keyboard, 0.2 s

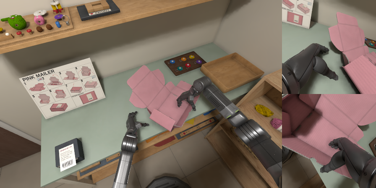R 266 783 464, 26 92 -29, -74 38 55, 90, tips 15 -6 124, 21 99 125, 4 98 125, -12 100 121, -27 98 106. L -34 780 385, 59 60 53, 67 0 -74, 96, tips 15 11 124, 21 -102 125, 4 -105 125, -13 -105 121, -28 -103 103. Base. Camera 1640, -4 80 60, 100 4 0

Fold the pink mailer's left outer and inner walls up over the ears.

R> x4 middle 1 1 0 L> d5 f1 w11 i1 e3
